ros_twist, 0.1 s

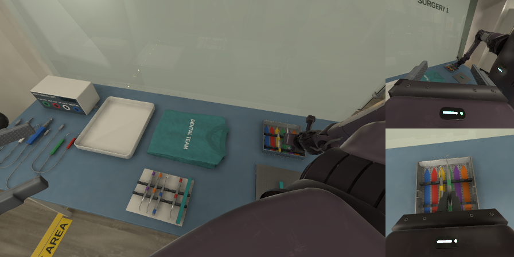R 294 -666 916, 44 -43 -79, -70 -71 0, 9. L 364 86 1370, 8 -99 -7, -99 -9 7, 110. Base. Camera 118 -43 1609, 53 -33 -78, -53 -85 0

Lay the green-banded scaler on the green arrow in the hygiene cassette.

right_twist: {linear: {x: 0.005, y: 0.000, z: -0.006}, angular: {x: 0.00, y: 0.00, z: 0.00}}
right_gripper: {position: 0.006}
left_twist: {linear: {x: 0.000, y: 0.000, z: 0.000}, angular: {x: 0.00, y: 0.00, z: 0.00}}
left_gripper: {position: 0.110}
cmd_vel: {linear: {x: 0.000, y: 0.000}, angular: {z: 0.00}}
